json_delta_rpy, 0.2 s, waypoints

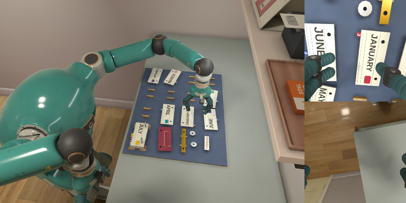R 371 -345 1073, 0 0 -100, 0 100 0, 126, tips 0 -75 146, 12 74 147, -12 74 147. L 589 218 907, 0 -1 -100, -98 -18 0, 58, tips 0 38 145, 12 -37 147, -12 -37 147. Base. Camera 615 -610 1754, -19 68 -70, 96 27 0

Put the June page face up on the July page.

{"right": {"position": {"x": 0.0, "y": -0.1, "z": 0.0}}, "left": {"position": {"x": 44.8, "y": 29.4, "z": -16.0}, "rotation": {"roll": 0.6, "pitch": -0.4, "yaw": 1.0}, "thumb": {"thumb_x": 0.0, "thumb_y": 0.1, "thumb_z": 0.0}, "index": {"index_x": 0.0, "index_y": -0.8, "index_z": 0.1}, "middle": {"middle_x": 0.0, "middle_y": -0.3, "middle_z": 0.0}}, "base": {"forward": -0.1, "left": 0.1, "turn_left": 0.0}}
